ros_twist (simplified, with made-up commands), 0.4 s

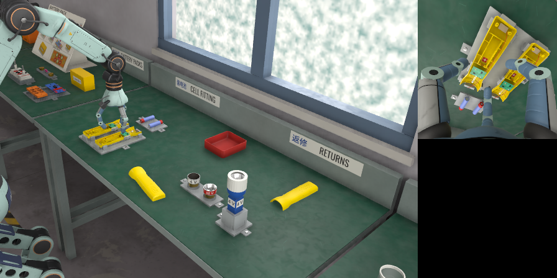R 456 23 73, -3 -4 -100, -22 97 -3, 75, tips 0 -47 147, 38 23 146, -38 23 146. Base. Camera 4 -1458 866, 44 75 -49, 87 -49 4

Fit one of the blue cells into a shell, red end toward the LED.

twist: {linear: {x: 0.116, y: 0.036, z: 0.041}, angular: {x: 0.03, y: -0.02, z: 0.00}}
gripper: {position: 0.076}
thumb: {thumb_x: 0.000, thumb_y: 0.000, thumb_z: 0.000}
index: {index_x: 0.001, index_y: -0.001, index_z: 0.002}
middle: {middle_x: 0.000, middle_y: 0.000, middle_z: 0.000}
cmd_vel: {linear: {x: 0.000, y: 0.000}, angular: {z: 0.000}}
